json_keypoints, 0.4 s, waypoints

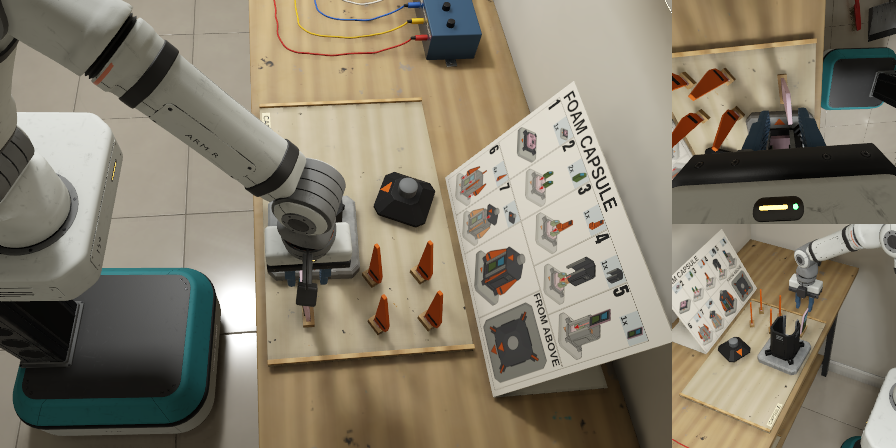R 531 -155 147, -1 0 -100, -100 -6 1, 36. Base. Camera 531 -489 911, 5 48 -87, 100 -3 4
{"arm": {"points": [531.9, -155.4, 267.1, 558.9, -153.5, 146.8, 502.7, -157.0, 147.3]}, "base": [0.0, 0.0, 0.000]}

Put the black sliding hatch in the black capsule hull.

{"arm": {"points": [531.8, -156.1, 218.7, 559.7, -153.6, 98.7, 503.4, -157.3, 98.8]}, "base": [0.1, 0.0, 0.000]}
